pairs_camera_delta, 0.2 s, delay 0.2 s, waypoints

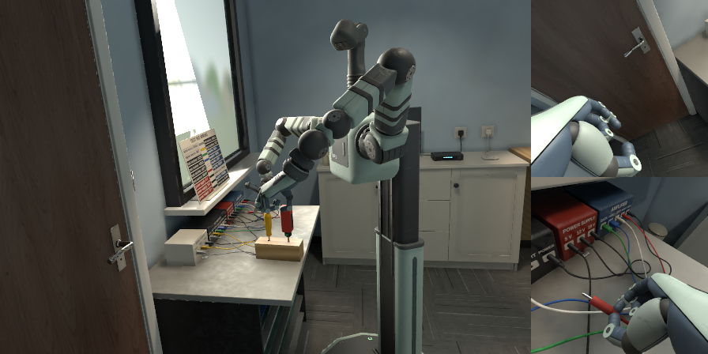R -52 179 1901, -38 92 7, 15 -1 99, 0, tips 14 30 91, 16 44 92, 5 38 53, -9 36 47. L 25 91 971, 7 91 41, 99 -10 6, 13, tips 14 -21 91, 14 -58 92, 6 -37 62, -8 -34 56. Base. Camera 739, -8 -96 -25

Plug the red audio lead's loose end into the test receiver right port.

R: position x=-67 y=+16 z=+13 rotation rx=-0.4 ry=+10.4 rz=+1.8 grip=+1 thumb thumb_x=+1 thumb_y=+7 thumb_z=-3 index index_x=+1 index_y=-7 index_z=-4 middle middle_x=+0 middle_y=+0 middle_z=+0 ring ring_x=+0 ring_y=+0 ring_z=+0 | L: position x=+1 y=-1 z=+0 rotation rx=+0.0 ry=-0.3 rz=-0.3 grip=+1 thumb thumb_x=+0 thumb_y=+0 thumb_z=+0 index index_x=+0 index_y=+0 index_z=+0 middle middle_x=+0 middle_y=+1 middle_z=-1 ring ring_x=-1 ring_y=+0 ring_z=+1 | base forward=+0 left=+0 turn_left=+0.0
